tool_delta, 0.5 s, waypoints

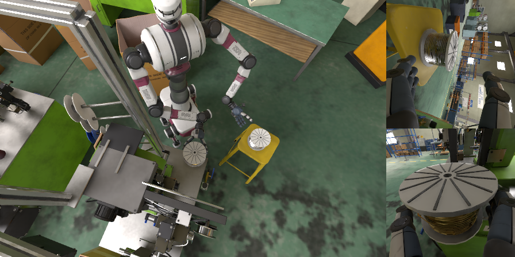R 5 1254 365, -17 23 -96, -98 0 17, 126, tips 0 -81 142, 23 80 144, 0 79 144, -23 78 144. L 405 1328 611, 64 28 -71, 19 -96 -21, 126, tips 0 73 145, 23 -72 147, 0 -72 147, -23 -72 147. Camera 2112, -1 92 39, 100 1 0

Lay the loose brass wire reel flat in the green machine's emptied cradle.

R499499497500500500500t500492494i500508494m500509494r500510494 L500500500t500500500i500501500m500500500r500500500
